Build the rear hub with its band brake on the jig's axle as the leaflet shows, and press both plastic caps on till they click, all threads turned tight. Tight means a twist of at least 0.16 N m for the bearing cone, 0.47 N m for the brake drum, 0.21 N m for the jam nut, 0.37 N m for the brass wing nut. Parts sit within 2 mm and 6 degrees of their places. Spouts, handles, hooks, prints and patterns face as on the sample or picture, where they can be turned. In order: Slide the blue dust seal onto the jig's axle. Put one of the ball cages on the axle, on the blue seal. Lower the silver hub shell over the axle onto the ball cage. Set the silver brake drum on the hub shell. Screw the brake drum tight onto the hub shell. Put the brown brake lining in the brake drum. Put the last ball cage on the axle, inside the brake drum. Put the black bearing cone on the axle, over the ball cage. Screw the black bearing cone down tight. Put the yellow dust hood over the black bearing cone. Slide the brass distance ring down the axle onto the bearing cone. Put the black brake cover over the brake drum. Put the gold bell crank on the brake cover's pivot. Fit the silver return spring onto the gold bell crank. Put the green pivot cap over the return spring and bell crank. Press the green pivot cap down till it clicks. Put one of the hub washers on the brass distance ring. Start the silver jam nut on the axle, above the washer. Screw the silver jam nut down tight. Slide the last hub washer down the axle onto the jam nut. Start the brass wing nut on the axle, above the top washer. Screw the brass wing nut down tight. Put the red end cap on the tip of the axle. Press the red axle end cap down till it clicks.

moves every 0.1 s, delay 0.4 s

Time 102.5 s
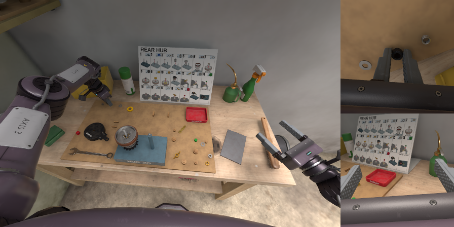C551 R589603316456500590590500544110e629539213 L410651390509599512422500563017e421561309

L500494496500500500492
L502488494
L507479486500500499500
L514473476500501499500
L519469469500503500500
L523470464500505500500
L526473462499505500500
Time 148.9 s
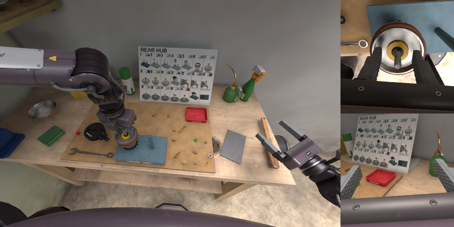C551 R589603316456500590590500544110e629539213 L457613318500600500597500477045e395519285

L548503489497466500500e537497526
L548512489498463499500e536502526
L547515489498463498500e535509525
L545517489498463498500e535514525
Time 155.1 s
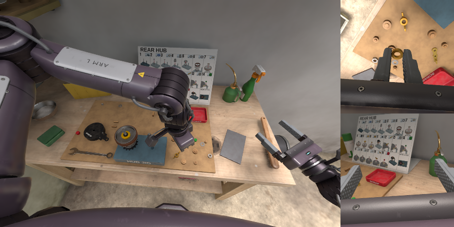C551 R589603316456500590590500544110e628539213 L506616309513599508452500588017e426527307

L451479508e460492467
L449486509e462496466
L449494510e466502468
L453502508e471511474
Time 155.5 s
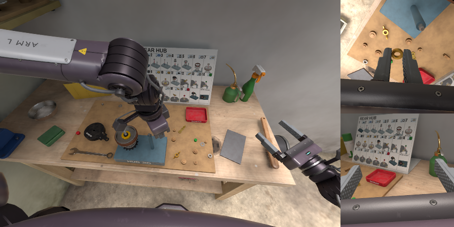C551 R589603316456500590590500544110e628539213 L487603313513599507452500588017e406520294

L460507507
L473511504
L487511502
L496506500
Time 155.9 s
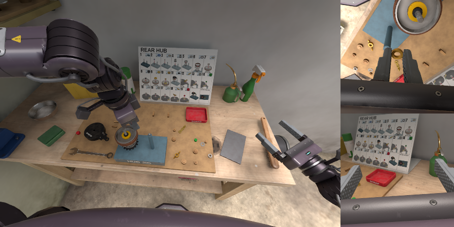C551 R589603316456500590590500544110e629539214 L466600317513599507452500588017e390521280

L499501499
hold
hold
L498502498
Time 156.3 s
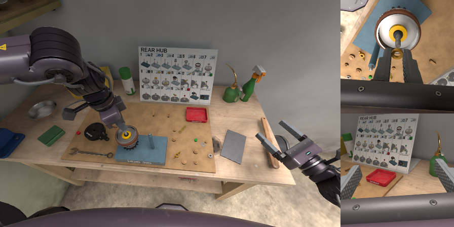C551 R589603316456500590590500544110e629539213 L458604318513599507452500588017e386526277

L497505498
L497506498
L498505498
L499505499
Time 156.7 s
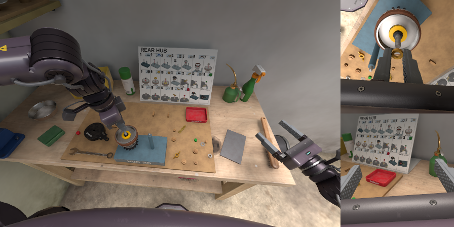C551 R589603316456500590590500544110e629539214 L458604318513599507452500588017e385526277

L499506499
L499507499
L499509499
L499513499
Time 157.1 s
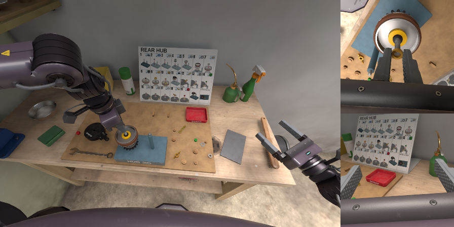C551 R589603316456500590590500544110e629539213 L457607318513599507452500588017e385527277

L499516499
L499514499
L499510499
hold
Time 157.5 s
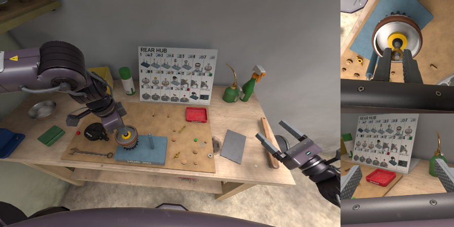C551 R589603316456500590590500544110e629539213 L457612318513599507452500588017e385529278

hold
hold
L500500499500500500512
hold
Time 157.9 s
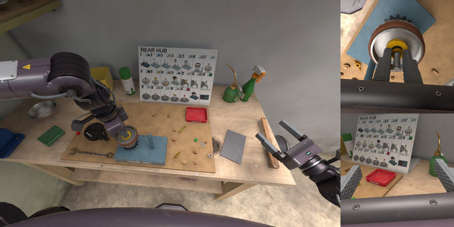C551 R589603316456500590590500544110e629539213 L457616318513599507452500588017e385531279

hold
L499499499
hold
hold
hold
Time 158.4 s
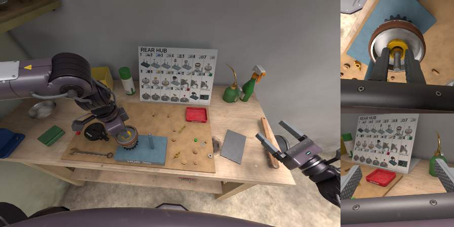C551 R589603316456500590590500544110e629539213 L457616318513599507452500588029e385531279

hold
L499493499e501494498
L499485499500500500540
L498474499500500500540
L493467501500501500540
L478470507499504501540
L462479514499506502540e493495484
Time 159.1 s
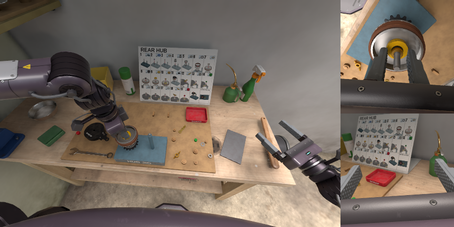C551 R589603316456500590590500544110e629539213 L457614318513599507452500588029e385528278

L453495518499507503540e494497486
L451509519499508503540e495504492
L452520518498509503540e495509497
L454525518499509504539
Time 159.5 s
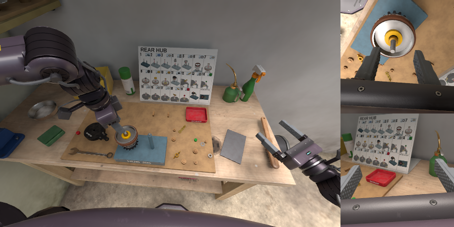C551 R589603316456500590590500544110e628539214 L451602321512599506456500590064e382526272

L456528517499508504500
L457530516499508504500
L458532515500509504500
L460534515500508504500
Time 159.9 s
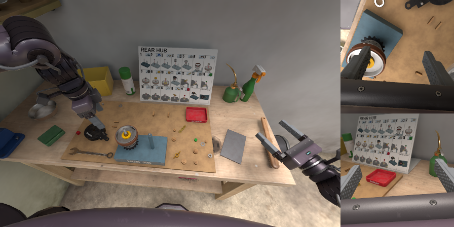C551 R589603316456500590590500544110e629539213 L431606329509600502468501595093e380530270

L464534514500507504500e502514511
L470531512500506503500e501515509
L480525507e501512507
L490516503501501501500e501509505
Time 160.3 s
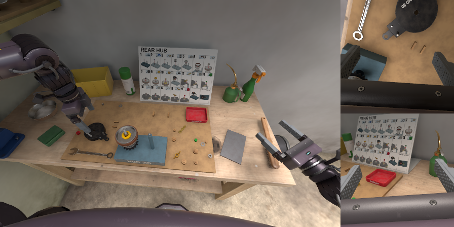C551 R589603316456500590590500544110e629539213 L412620337503600500480501598110e380534272

L497507500
hold
L501499499
hold
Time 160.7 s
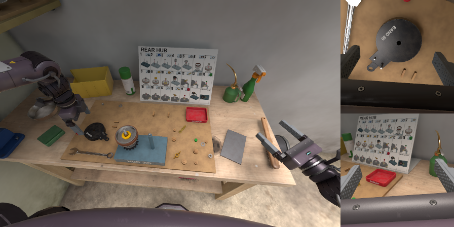C551 R589603316456500590590500544110e629539213 L401632341500600499487501599110e380539275

hold
hold
L500500499
L501500499
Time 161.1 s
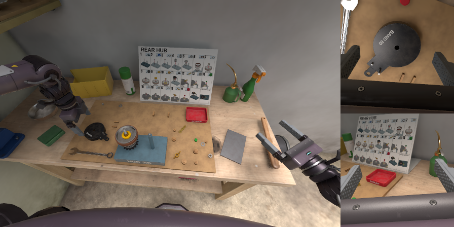C551 R589602316456500590590500544110e629539213 L401634341500600500487500599110e380540275

hold
hold
hold
L503505499
L506513500
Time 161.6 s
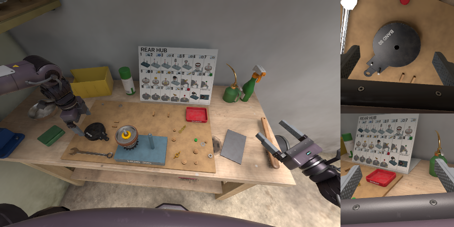C551 R589602316456500590590500544110e629539213 L401634342500600500487500599110e380540275

L508523501e504511510
L507530500e503516509
L504529499e502517507
L502523500
L500516499
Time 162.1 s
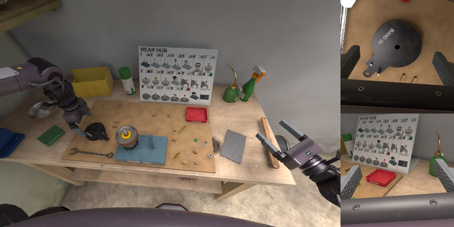C551 R589602316456500590590500544110e629539213 L403638342500600500487500599110e381542277

L500509499
L500504499
hold
hold
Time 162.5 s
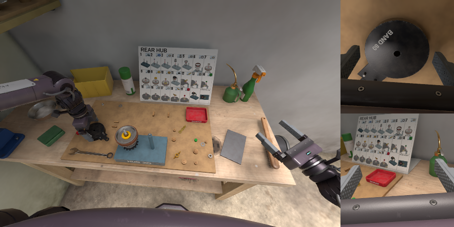C551 R589603316456500590590500544110e629539213 L404650342500600500487500599110e382547280

L500499499500500500481
hold
hold
hold
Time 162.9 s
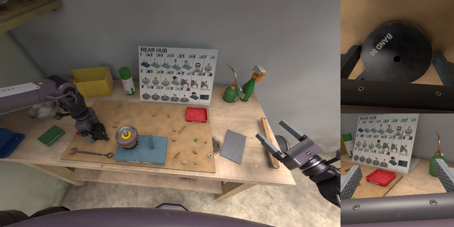C551 R589603316456500590590500544110e629539213 L404652342500600500487500599110e382548280

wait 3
L500500499500500500492
hold
hold
L500494499
L500486498
L502474497500499500500
L506463496500497500500
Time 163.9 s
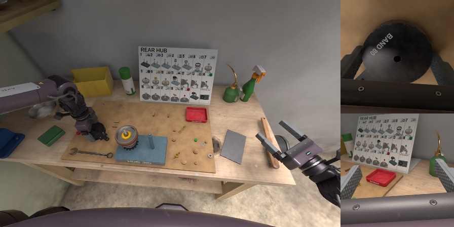C551 R589603316456500590590500544110e629539213 L404652342500600500487500599097e382548280

L513457493500494500500
L518455490500492500500
L523456489500491500500e500485496
L527459487500491500500e503480499
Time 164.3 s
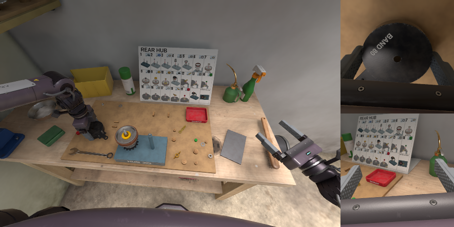C551 R589603316456500590590500544110e629539213 L405644341500600500486500599097e381545277

L530462485499491500500e506476502
L532464484499491500500e507477503
L534466484500490500500e509477504
L535468483500490500500e511475504
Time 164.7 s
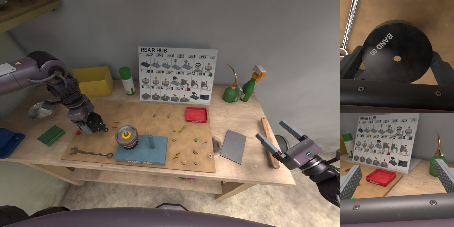C551 R589602316456500590590500544110e629539213 L414625338500600501474499596097e380539274

L537470482500491499500e513473504
L539473482500491499500e516470504
L541479480499491500500e521467506
L542487480499491500500e521474509
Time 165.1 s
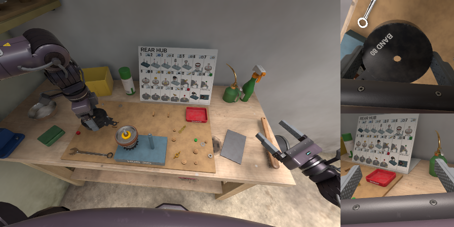C551 R589603316456500590590500544110e629539213 L428609331499600501460499592097e383529275

L538498482500493499500e517486511
L532507485500496499500
L519511490
L508510495500499499500
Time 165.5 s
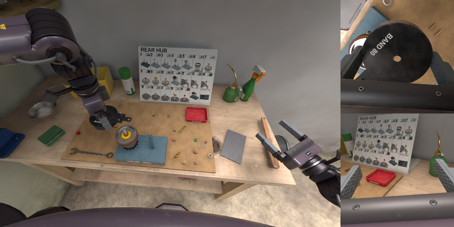C551 R589603316456500590590500544110e629539213 L446599323499600500448499585097e391516277

L502506498
hold
hold
hold
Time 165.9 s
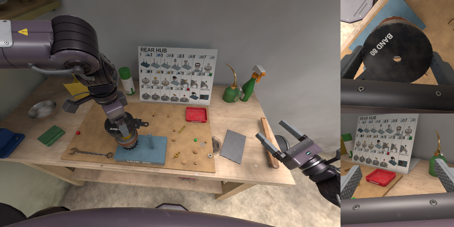C551 R589603316456500590590500544110e628539213 L457602318499600500443499582097e395515282

hold
hold
L498500500
L497500500
hold
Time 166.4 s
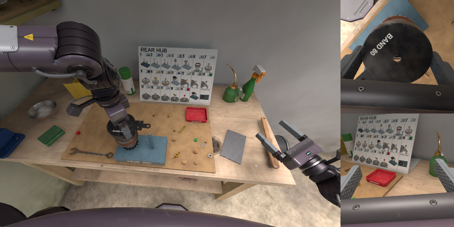C551 R589603316456500590590500544110e629539213 L458603318500600500442500582097e395515282

hold
hold
L499505499
L499511499
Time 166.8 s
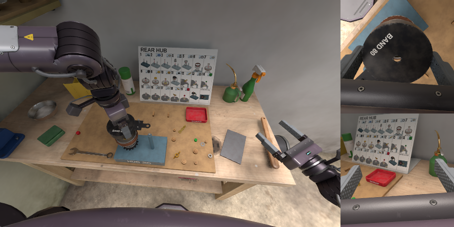C551 R589603316456500590590500544110e629539213 L457603318500600500442500582097e395516282

L499513498
L500512498
L499509499
L499506499
L499505499
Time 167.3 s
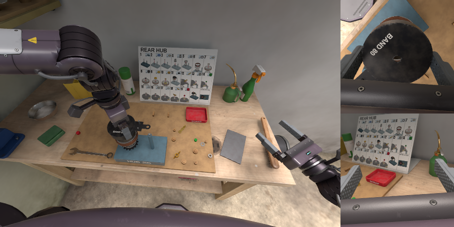C551 R589603316456500590590500544110e629539213 L457606318500600500442500582097e395517283

L499505499
L499505499
L499506499
L499507499
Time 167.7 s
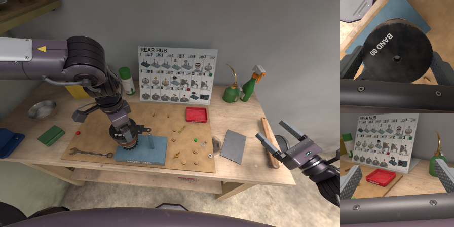C551 R589603316456500590590500544110e629539213 L457610318500600500442500582097e395519284

L499507499
L499506499
L499505499e503499502
L499505499
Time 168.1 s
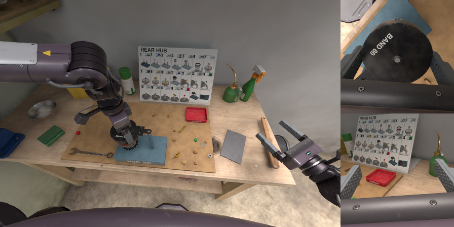C551 R589603316456500590590500544110e629539213 L457613318500600500442500582097e395520285

L499505499
L499506499
L499506499
hold
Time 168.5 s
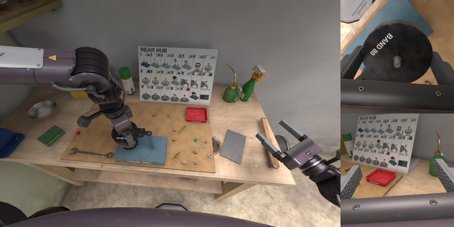C551 R589603316456500590590500544110e629539213 L457616318500600500442500582097e396520286

hold
hold
hold
L499500499500500500511
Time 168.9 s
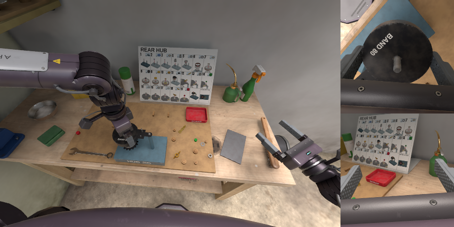C551 R589603316456500590590500544110e629539213 L457619318500600500442500582097e396521287

hold
hold
hold
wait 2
L499493499
